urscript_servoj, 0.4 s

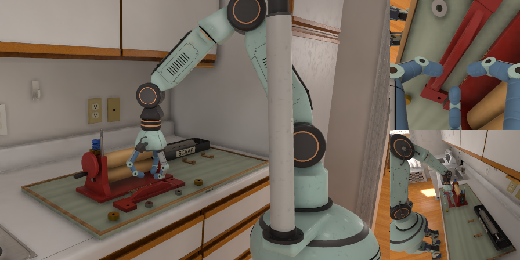R joints -30 15 117 -5 43 34, 351 209 70, 0 0 -100, 100 1 0, 38, tips 0 -27 132, 23 14 133, -23 13 133. Torso joints 292. Base. Camera -379 868 426, 63 -75 -21, -76 -65 4
servoj([-0.5297, 0.2549, 2.0467, -0.0876, 0.7425, 0.5858])
rq_move(187)
set_thumb([0.000, -0.027, 0.132])
set_index([0.023, 0.014, 0.133])
set_middle([-0.023, 0.013, 0.133])
set_torso([0.292])
set_base([0.000, 0.000, 0.0000])

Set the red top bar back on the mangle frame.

servoj([-0.5273, 0.2934, 2.0620, -0.0868, 0.6897, 0.5883])
set_index([0.024, 0.014, 0.132])
set_middle([-0.023, 0.014, 0.133])
